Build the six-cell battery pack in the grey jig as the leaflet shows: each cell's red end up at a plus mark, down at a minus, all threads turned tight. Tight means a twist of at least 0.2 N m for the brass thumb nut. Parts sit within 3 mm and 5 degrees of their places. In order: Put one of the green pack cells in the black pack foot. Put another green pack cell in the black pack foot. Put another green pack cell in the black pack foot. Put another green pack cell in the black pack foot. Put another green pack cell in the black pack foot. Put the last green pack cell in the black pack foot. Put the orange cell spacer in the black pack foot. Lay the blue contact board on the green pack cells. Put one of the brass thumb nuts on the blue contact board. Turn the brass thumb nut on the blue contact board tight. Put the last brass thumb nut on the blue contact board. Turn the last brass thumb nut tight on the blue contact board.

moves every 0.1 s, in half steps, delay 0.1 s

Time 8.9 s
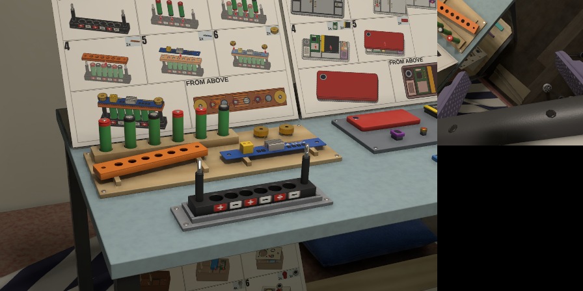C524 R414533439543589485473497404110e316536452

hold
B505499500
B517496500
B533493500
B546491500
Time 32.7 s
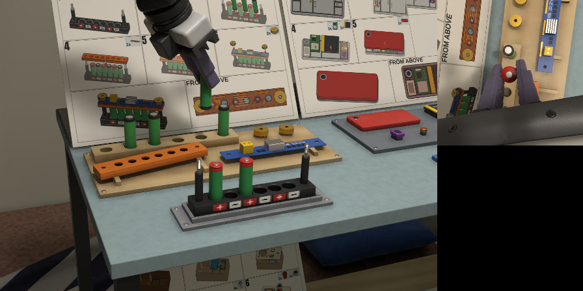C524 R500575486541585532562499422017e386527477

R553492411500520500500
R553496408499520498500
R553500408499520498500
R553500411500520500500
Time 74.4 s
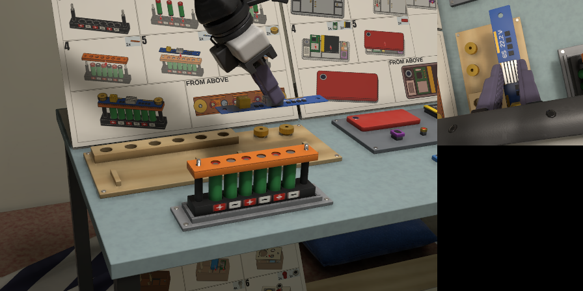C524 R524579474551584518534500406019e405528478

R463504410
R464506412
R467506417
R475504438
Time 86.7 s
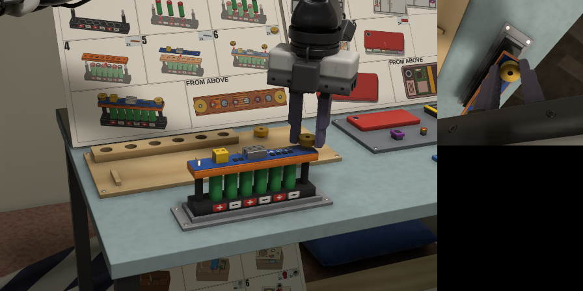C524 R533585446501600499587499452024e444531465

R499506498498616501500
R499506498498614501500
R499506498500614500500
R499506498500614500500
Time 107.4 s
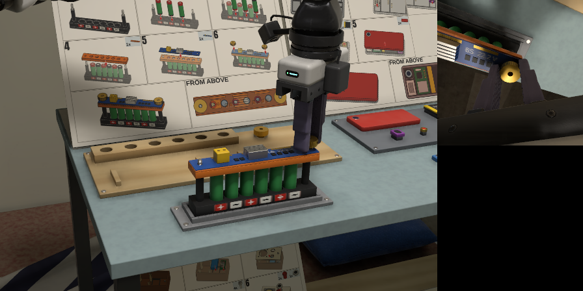C524 R534586446500600499565500576024e445529464

R502500499500612500500
R502500499500612500500
R502500499498612501500
R499500498497612499500
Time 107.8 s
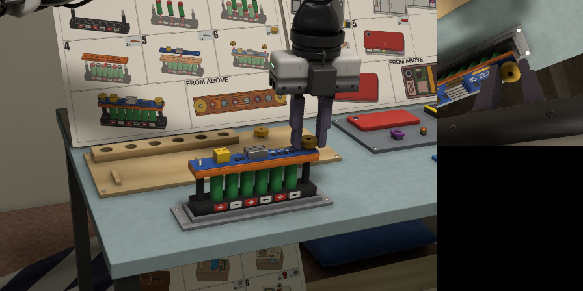C524 R534586446500600500600500505024e445531465

R499500498497612499500
R499500498500612500500
R501498497500610500500
R500500500499610498500
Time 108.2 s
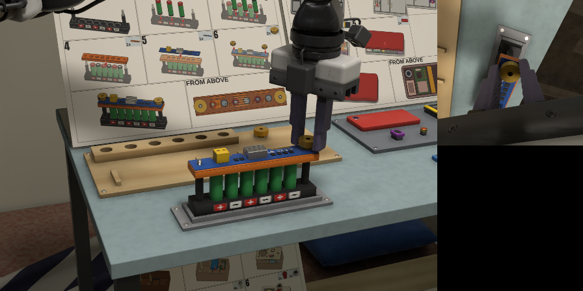C524 R534586446500600499572500430024e445533465

R500500500497612499500
R500498500498612501500
R500498500500612500500e503514501
R500498500500612500500
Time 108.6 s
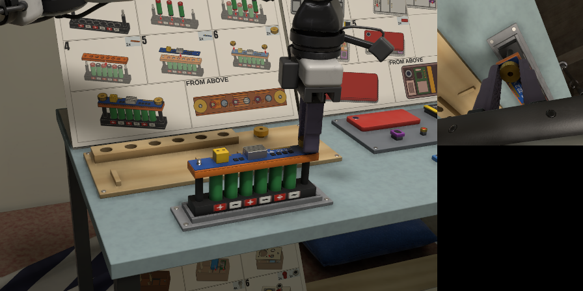C524 R534586446500600499498499400024e445534465

R500498500500612500500
R500498500500610500500
R500498500500610500500
R500498500498612501500
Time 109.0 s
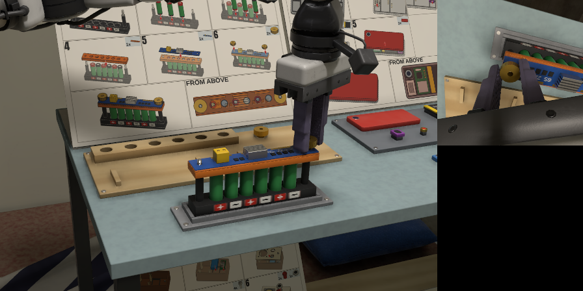C524 R534586446500600500425500434024e445537465

R500498500498612501500
R500498500500612500500
R500498500500612500500
R500498500500612500500
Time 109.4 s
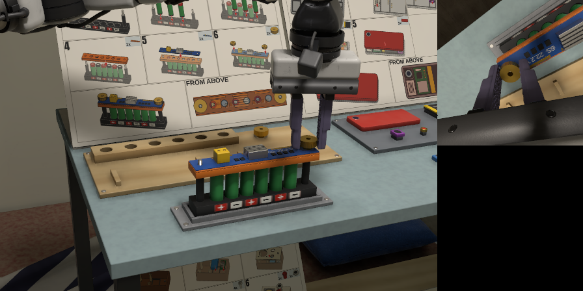C524 R534586446500600499400501510024e445538465

R502498499500612500500
R502498499498610501500
R502498499498610501500
R502498499500612500500
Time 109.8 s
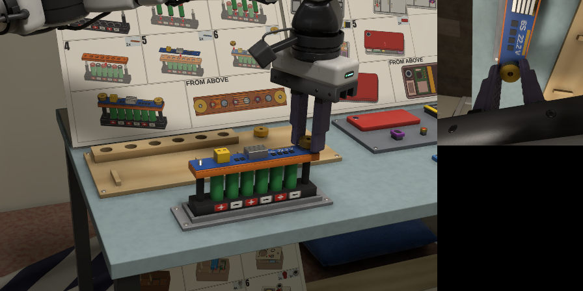C524 R533586446500600499439501579024e446538465

R502498499499606498510
R502498499499566498508
R502498499499524498500
hold
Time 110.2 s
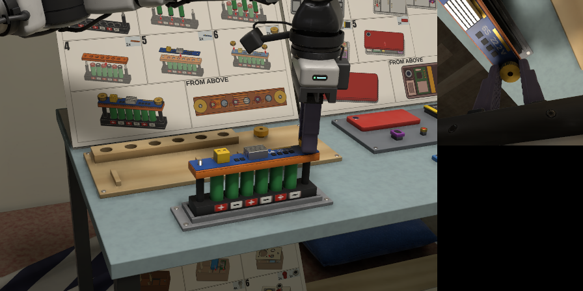C524 R533586446500600499504501600024e446539465

hold
hold
R500500500500492500500
R500500500500454500500e504506500
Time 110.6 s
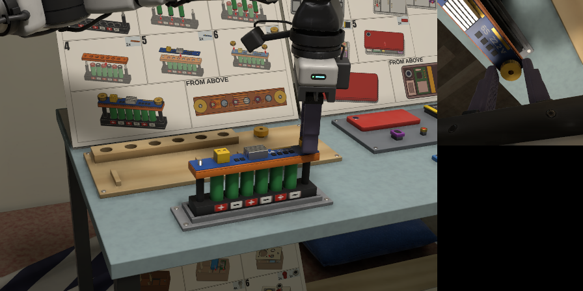C524 R534586446500600499506501600032e446539465

R500500500500414500500
R500500500500394500500
R500502500500390500500
R500500500500390500500
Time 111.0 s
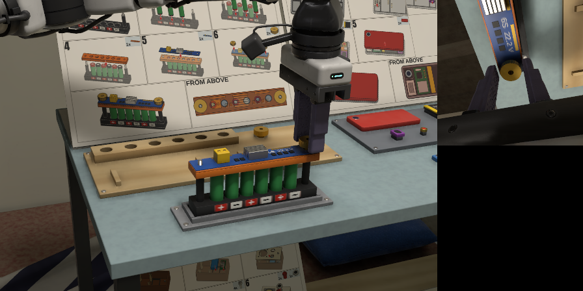C524 R534586446501600499455501589032e446539466

R500500500500390500500
R500500500500390500500
R500500500500390500500
R500500500500390500500
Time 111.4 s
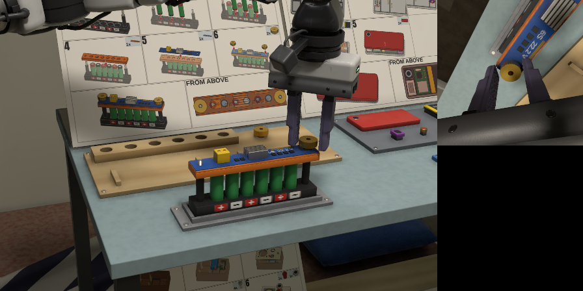C524 R534586446501600499404501528032e446538466

R500500500500390500500
R500500500500390500500
R500500500500390500500
R500500500500390500500
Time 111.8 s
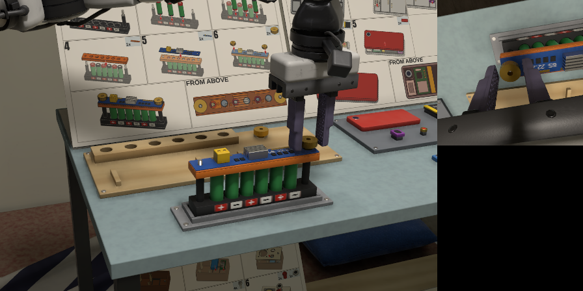C524 R534586446500600499413500450032e445537465

R500500500500390500500
R500500500500390500500
R500500500500390500500
R500500500500388500500e496500500
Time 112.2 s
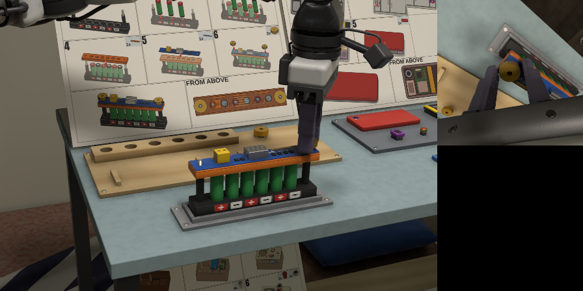C524 R534586446500600499477499403032e445535465

R499500503500396500500
R499500503500436500500
R500498500500476500500
hold
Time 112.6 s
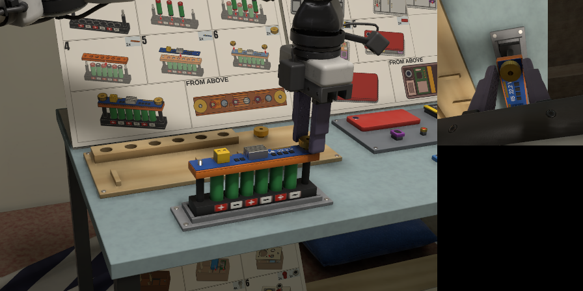C524 R534586447500600499544499410032e445534465

hold
R500500500500502500468
hold
R502500499500500500500
hold
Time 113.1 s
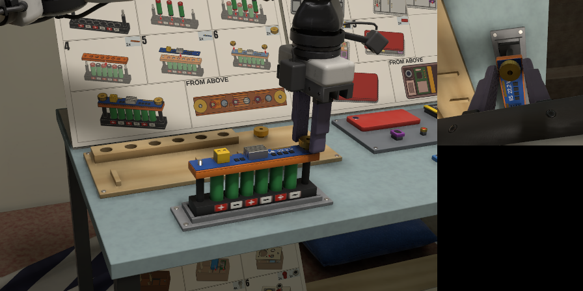C524 R534586446500600499545499411032e445534465

hold
hold
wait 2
R500500500500508500500
R500500500500546500500
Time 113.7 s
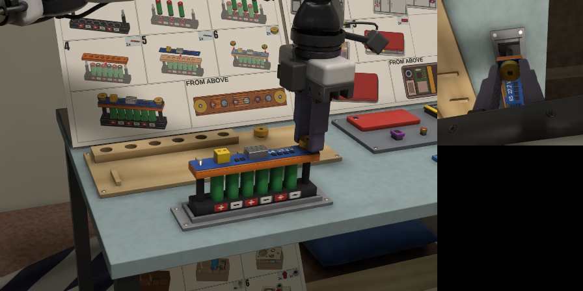C524 R534586446500600499545499411024e445534465

R500500500500586500500
R500500500500606500500
R500500500499610498500
R500500500499610498500
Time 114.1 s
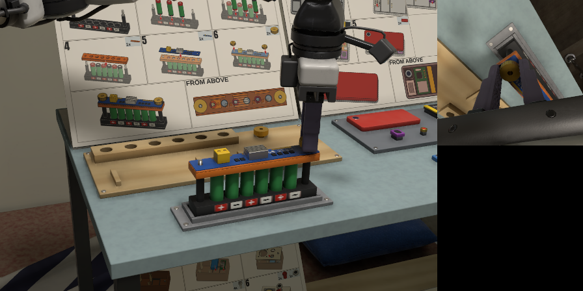C524 R534586446500600499484499401024e446535465

R502500499500610500500
R502500499502612499500
R500500500499612498500
R500500500499610498500
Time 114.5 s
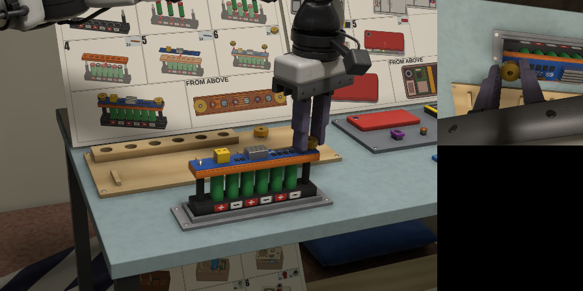C524 R534586446500600499417500444024e446536465

R502500499500610500500
R502500499500612500500
R502500499500612500500
R502500499499610498500
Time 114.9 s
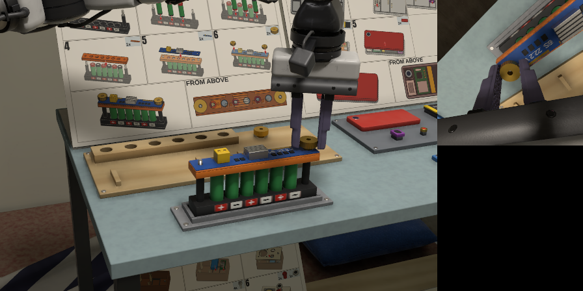C524 R534586446500600499402500522024e446537465

R502500499499612498500
R503500501500612500500
R502500499500612500500e500510500
R501500497500614500500
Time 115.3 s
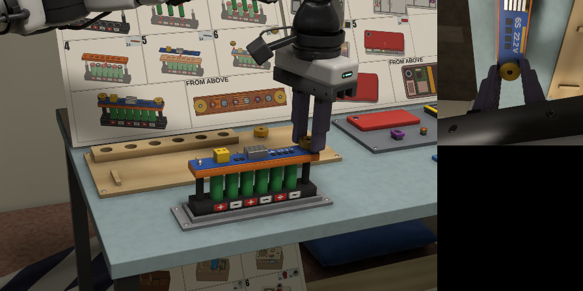C524 R534586446500600500448500586025e446538465

R502500499499606498500
R502500499500568500500
R500500500500526500500
hold
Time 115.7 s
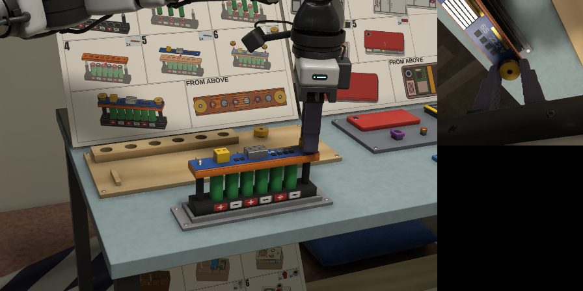C524 R534586446500600500506500600025e446539465

hold
hold
R499500498500500500511
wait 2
R500500500
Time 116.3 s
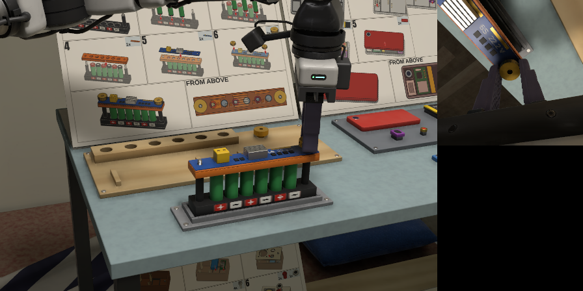C524 R534586446500600499507501600028e446539465

hold
hold
hold
R500486500
R500470500500500500507
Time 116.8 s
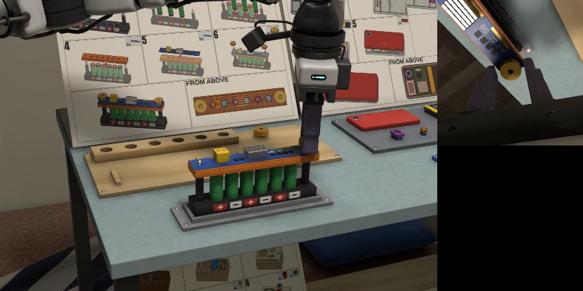C524 R534586446500600499507501600035e446539465

R499460503500496500500
R498462508500488500500
R497476521500466500500
R492492536500446500500
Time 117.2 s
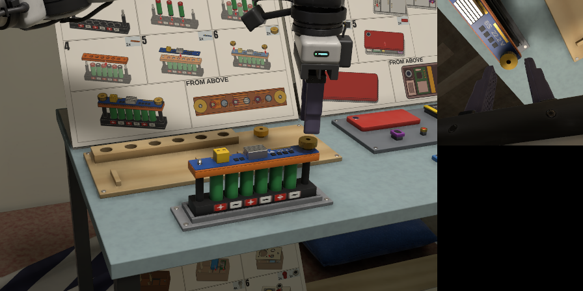C524 R534578447501600499500501600042e446536465

R489504547500430500500
R488506550500420500500
R488506552500416500500
R486506553500416500500
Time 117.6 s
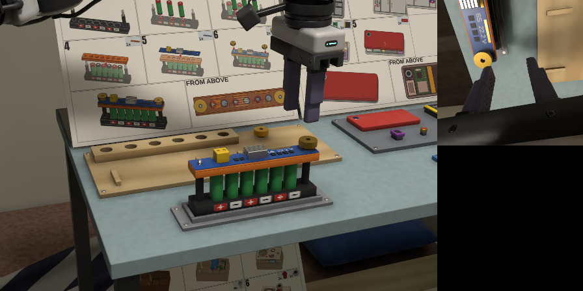C524 R531579457500600499449501586042e443535467

R486506553500418500500
R487506555500418500500
R488508552500416500500
R488512552500416500500e486510508
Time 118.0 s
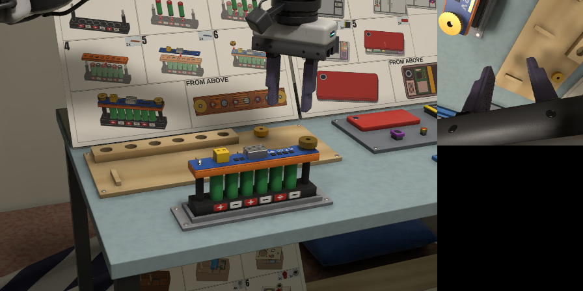C524 R529580469500600499409501540042e439535469

R488516552502416499500
R489520554502416499500
R488522552500416500500
R486522553500416500500
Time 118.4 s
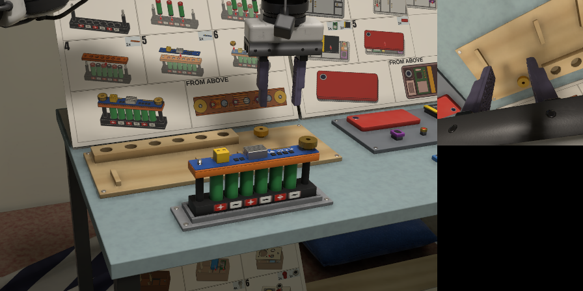C524 R526584480501600499402501479042e437536470

R486522553500418500500
R488522552502418499500
R490522551502420499500
R489518547500426500500
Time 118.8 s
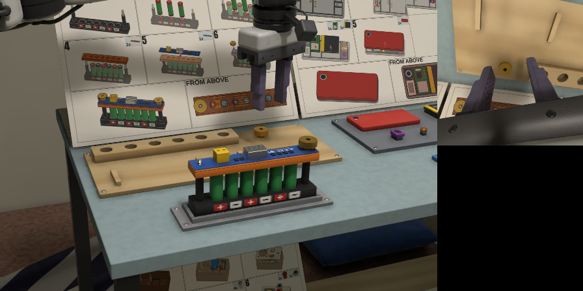C524 R523588491501600500432500426042e435538471

R492514536500444500500
R495510522502464499500
R497504511502482499500
hold
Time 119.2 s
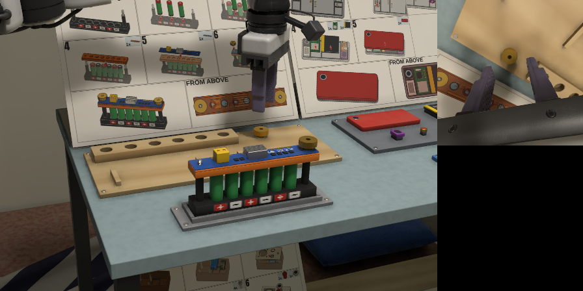C524 R522591498501600500464500407042e435539471

hold
hold
R500512500
R499526498
R499542498
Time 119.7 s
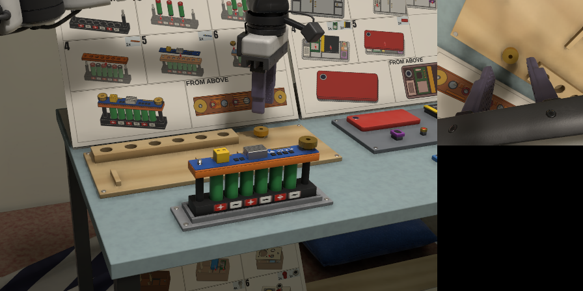C524 R522593498501600500464500407042e435540471

R499550498501500502500
R499546498
R500532500
R500520500
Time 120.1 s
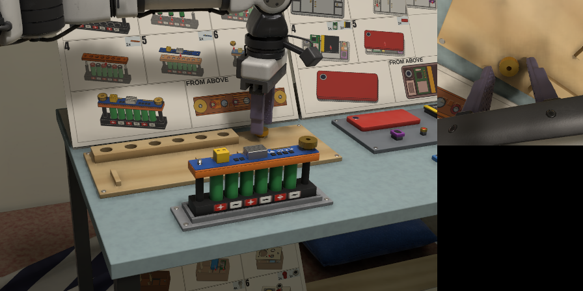C524 R521602498500600500464500407042e435544472

R500512500
R500506500
hold
R500500500500500500460
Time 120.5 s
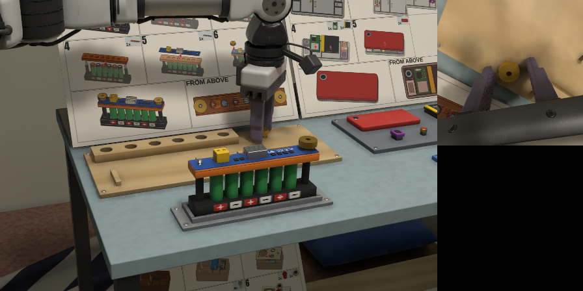C524 R521605498500600500464500407042e435546472

R500500500500500500460
R500500500500500500460
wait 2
R500500500500500500472
hold
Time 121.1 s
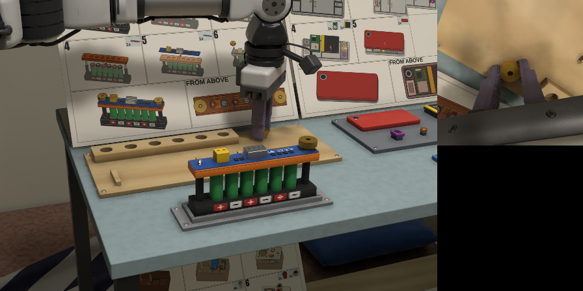C524 R521605498500600500464500407024e435546472

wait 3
R500484500
R500466500
R498438497500498500500
R495420489500494500500
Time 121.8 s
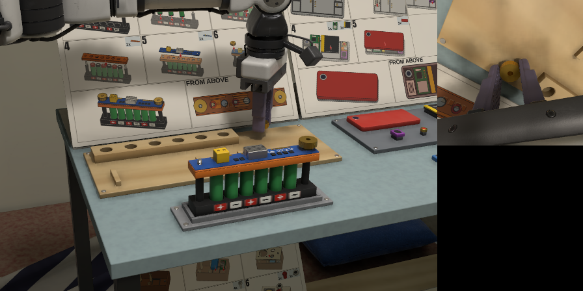C524 R521600498500600500465500406024e435544472

R487420468500480500500
R478436443497466499500
R469452420498454501500
R464462407500444500500e455482514
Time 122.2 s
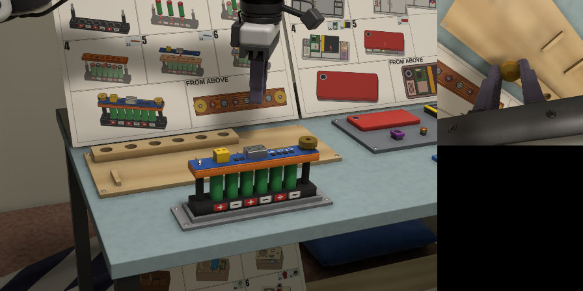C524 R518584489501600500482500402024e430536473

R462468401500440500500
R461470399497440499500
R460476398497440499500
R461484395498440501500
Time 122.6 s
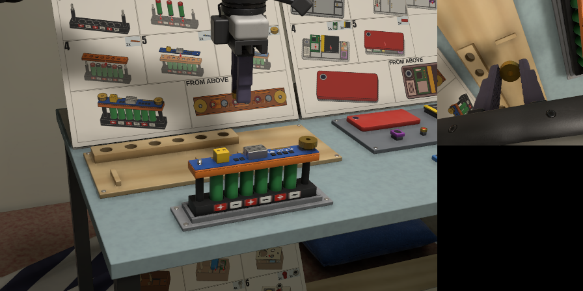C524 R510577468501600501525500403024e421532475

R461494395498438501500
R462500397498438501500
R461500399498440501500
R462498406497444499500
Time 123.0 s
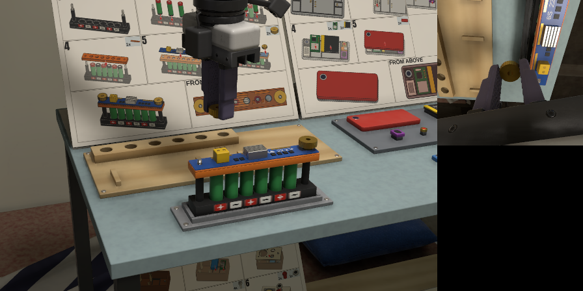C524 R501576447500600501564500423024e416527476

R472500428497456499500
R483500454498472501500
R493502478500486500500
R497502492500496500500
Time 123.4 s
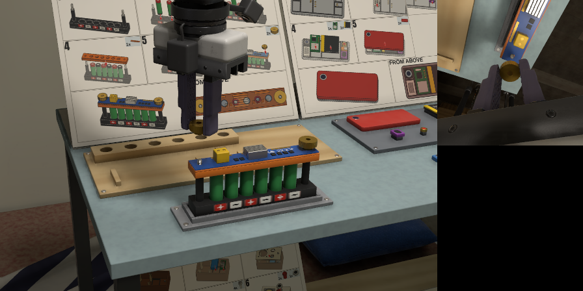C524 R496576433500600500583500444024e416523475

R499500498
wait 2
R502508499
R503516501
R503528501
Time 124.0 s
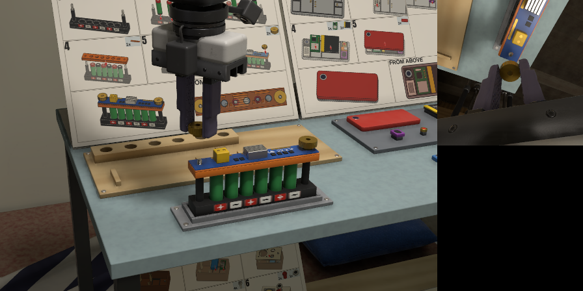C524 R496576433500600500583500444024e416523475

R502532499
R500528500
R500520500
R500514500
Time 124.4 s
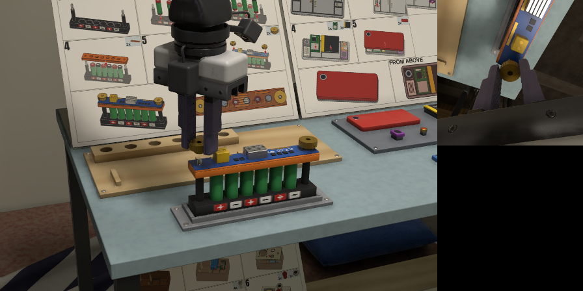C524 R497582433500600500583500444024e416525475

R500514500
R500512500e500516504
R500508500e498510504
Re498502501
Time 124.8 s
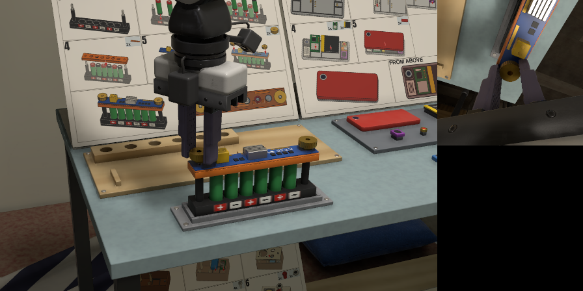C524 R497585433500600500583500444024e417527476

hold
hold
hold
R500504500500546500500
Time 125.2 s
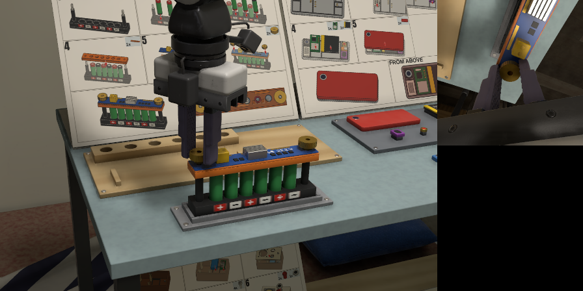C524 R497585433500600500583500444024e417527476

R502504499500592500500
R502504499500612500500
R502504499500614500500
R500504500498614501500
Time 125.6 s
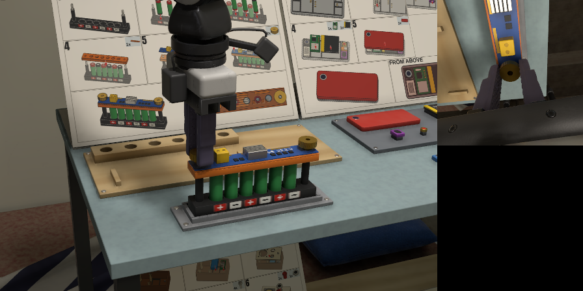C524 R497585433500600500534500406024e417530476

R500504500498608501510e500528504
R500504500500568500508
R502504499500526500500
hold
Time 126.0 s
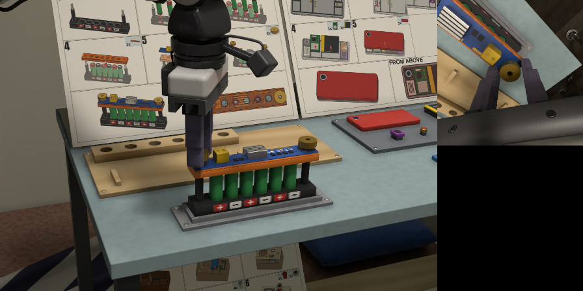C524 R497586433501600501474501403034e417534477

hold
R498500501
hold
hold
hold
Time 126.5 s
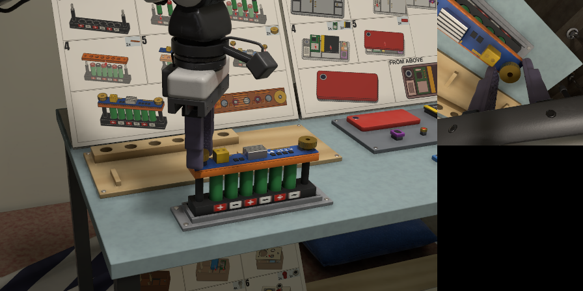C524 R497586433500600500474500404032e417535477

R500484500
R500472500500494500480
R500478500500460500500
R500492500500422500500
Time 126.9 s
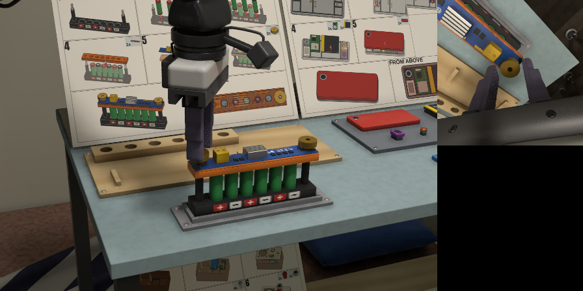C524 R497582433500600500478500402032e417533477

R500500500500404500500
R498500501500402500500
R500500500500402500500e496482498
R500500500500400500500
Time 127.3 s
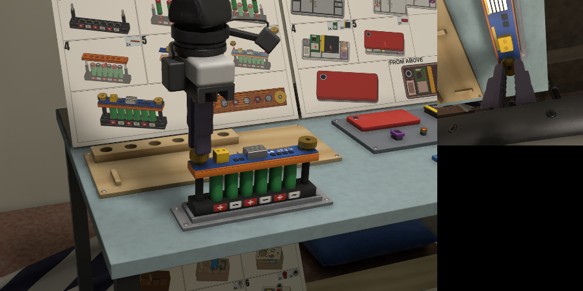C524 R496582433500600500546500411012e417528476

R500500500500400500500
R500500500502400499500
R500500500502402499500
R500500500500402500500
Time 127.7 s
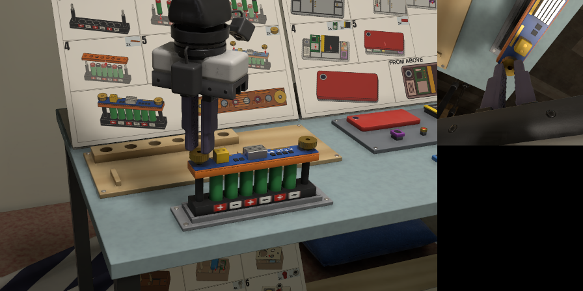C524 R497582433500600500594500465012e416523475

R500500500499400498500e496476493
R498500501500400500500
R498500501500402500500
R501500502500408500500
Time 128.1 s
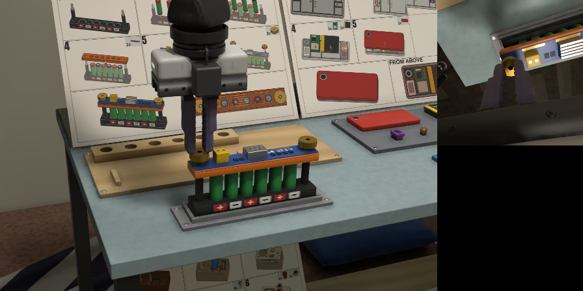C524 R496582433500600500593500537012e415517473

R500508500500440500500
R500514500500486500500
R500512500500544500500e502526511
R500512500500588500500e502540515
